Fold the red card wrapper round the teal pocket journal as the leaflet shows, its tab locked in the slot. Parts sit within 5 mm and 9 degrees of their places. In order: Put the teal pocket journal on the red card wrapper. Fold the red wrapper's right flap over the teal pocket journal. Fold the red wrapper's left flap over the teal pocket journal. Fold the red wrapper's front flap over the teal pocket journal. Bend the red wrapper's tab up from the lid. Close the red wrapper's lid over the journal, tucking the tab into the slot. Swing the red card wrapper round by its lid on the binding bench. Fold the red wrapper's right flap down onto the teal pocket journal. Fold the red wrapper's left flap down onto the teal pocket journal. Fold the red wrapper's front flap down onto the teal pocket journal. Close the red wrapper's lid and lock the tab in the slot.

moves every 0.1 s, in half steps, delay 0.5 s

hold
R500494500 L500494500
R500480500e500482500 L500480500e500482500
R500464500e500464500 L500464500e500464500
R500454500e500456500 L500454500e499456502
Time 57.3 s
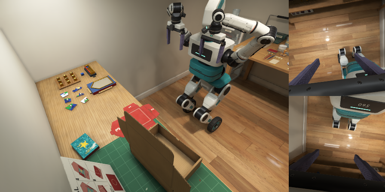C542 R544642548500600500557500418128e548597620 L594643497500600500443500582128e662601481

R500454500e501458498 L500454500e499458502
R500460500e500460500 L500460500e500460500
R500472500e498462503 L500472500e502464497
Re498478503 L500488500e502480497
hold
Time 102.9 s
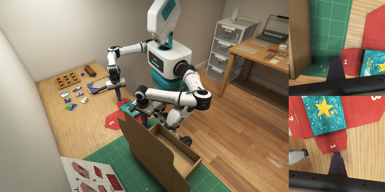C542 R435707477499600501404500472000e426648550 L482707416501600500421501561000e554637393

R516472482484500495500 L484470518510500514500
R513476482488500497500 L485474517508500510500
R500486500 L501482498
R486494519 L514488481501500503530
R486500522 L509492494501506503500
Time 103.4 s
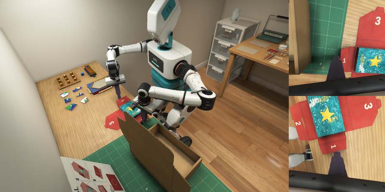C542 R436700475503599489404500472000e424647555 L481700418491599507421488561000e559638393

R490506515 L495496516502514501540
R493514515 L488498528502518501540
R495518516 L486498529503518502540
R497522512 L488498528503518502540e483490501
R500526507 L487504525502518501522e483488501
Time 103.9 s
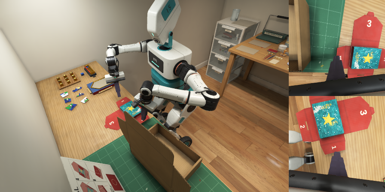C542 R436696476505598483404500472000e423646559 L481695417486598511422482561000e562638394

R502526504 L492526521498514499500
R504524500 L498548515497510498500
R504520500 L499546509497506498500
R503516499 L500528504
L499512502
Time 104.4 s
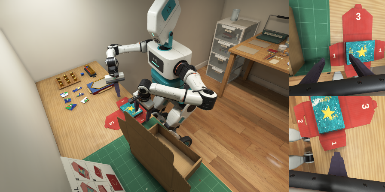C542 R435701479505598483404500472000e422649563 L478695425487598515434480573090e559637394

hold
R500500500
hold
R501502498
R504502493
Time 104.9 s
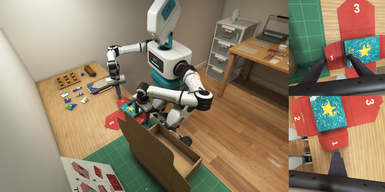C542 R436706479505599483404500472000e422652564 L477704428489598514439482577090e555638393

R508502486498498499500
R508496486484498495500
R505488492470500491500
R507482493467500489500
R509480489470500491500
R512476484478500493500
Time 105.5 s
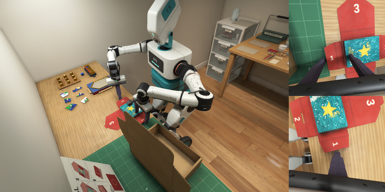C542 R436707478505598483404500472000e422652563 L477704428489598514439482577090e555638393

R515474479484500495500
R521472473
R526474469
R528478463498500499500
R529484461497500498500
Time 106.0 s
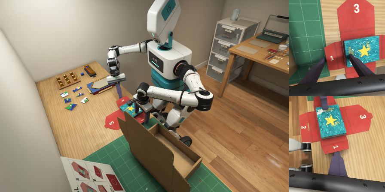C542 R438703476512591459404500471000e421658575 L477704428489598514439482577090e555638393

R528494463494500499500
R527502465492500497500
R524506470489500495500
R520508475487500494500
R515508479486500496500
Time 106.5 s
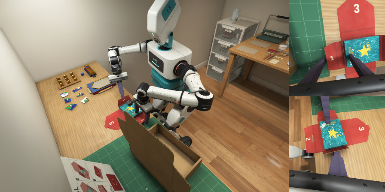C542 R445695467514588454404500471000e421656570 L477704428489598514439482577090e555638393

R513508482486500496500
R510508487486500496500
R509508489489498495500 L500504500500500500500
R505510496492498497500 L500502500507498504500
R499510502 L499498502513498510500
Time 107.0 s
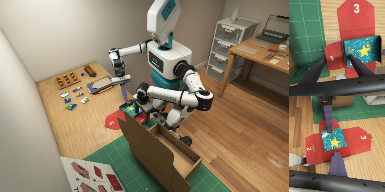C542 R451696459516583446404500472000e422659566 L477704428489598514439482577090e555638393

R498512503 L496494507513500510500
R498512503 L494492510511500509500
R495510504 L493486507513500510500
L497478505514500511500
L494474506514500511500
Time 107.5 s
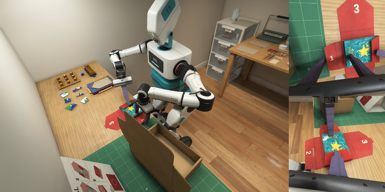C542 R453698457518576438404500471000e423665569 L477704428486597518439477576090e557639393

L491472506514498511500
L486468508511494509500
L479468511507490507500
L472470515505488503500
L466472521502488501500
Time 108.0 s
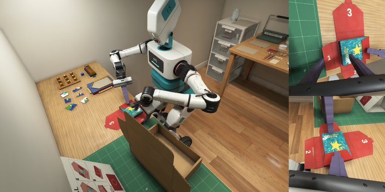C542 R453699457519576438404500471000e423666570 L476700430476593530442462572090e564642393

L462476526500488500500e465474499
L461484528500488500500
L462496526497486498500
L464506524494486494500
L467514519490488489500
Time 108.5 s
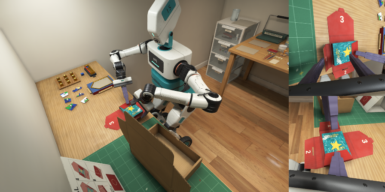C542 R453699457519576438404500471000e423666570 L469690434468588534439453564090e563641393

L472520515485490483500
L478524512482492479500
L485528512482496477500
L490530508482500477500e423472530
L494532506482502477500
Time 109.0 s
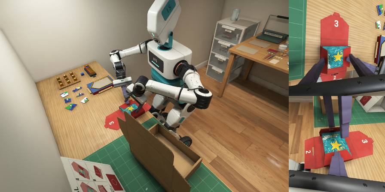C542 R453699457519576437404500471000e423665570 L460689440468591527430458558090e553635394

L497528501485500479500
L502526497487500483500
L502522497490500489500
L502518497494500494500
L501512498
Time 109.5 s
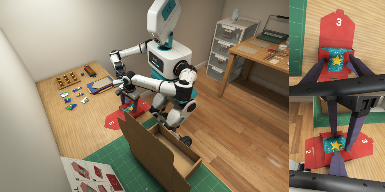C542 R453699457519576438404500471000e423665570 L456696443488599509421485560090e532627399

hold
hold
R505492510503498502500
R515478521504496505500
R534480533504488512500
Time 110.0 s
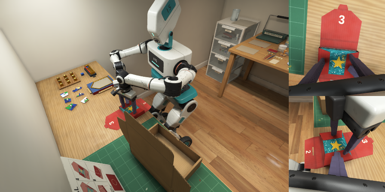C542 R453699457519576437404499471000e423665570 L456701443500600500420500561090e520625405

R555496544506480518500 L501512498500500500503
R562506548506478520500
R562508548508478521500 L502512497
R565508547508476521500
R564512545506476520500
R556528539506480518500
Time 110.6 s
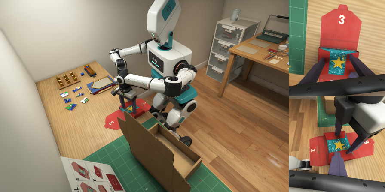C542 R457696462518578440406496466000e422663571 L456701443500600500420500561090e520625405

R546546529506484513500
R528554512505490508500
R510550499
R502530497
hold
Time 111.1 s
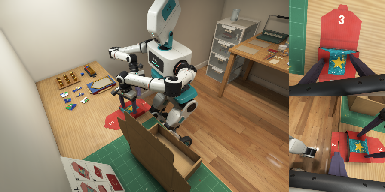C542 R475698475513584448418480447000e422658569 L456701443500600500421500561092e520625405

hold
hold
hold
hold
R497500498
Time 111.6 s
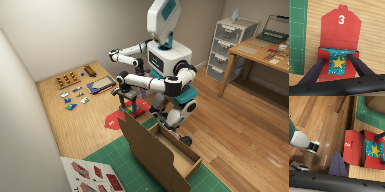C542 R482709478511586451424476440000e423662565 L456701443500600500421500561092e520625405

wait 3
R489502491
R482500484
R487488487
R494474494
R493466493
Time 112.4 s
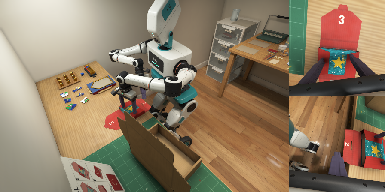C542 R481709478511586451424476440000e423662565 L456701443500600500421500561092e520625405

R490466489
R485466486
R480466483
R474470481498500499500
R469476481497500498500
